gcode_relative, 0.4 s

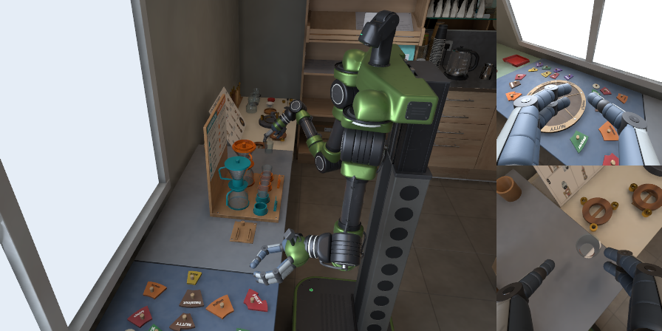R 417 -597 122, 39 -36 -85, -68 -73 -1, 73, tips 0 -46 145, 12 44 147, -12 44 147. L 356 550 316, 85 40 -34, 43 -90 0, 24, tips 0 21 145, 12 -20 146, -12 -21 147. Base. Camera 277 1261 1075, 12 -85 -52, -99 -14 -1

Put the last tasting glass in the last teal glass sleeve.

T1 G91 G1 X-1.5 Y-9.7 Z-2.7 A0.7 B0.7 C-1.4 S73.0
T2 G91 G1 X0.1 Y-0.4 Z0.1
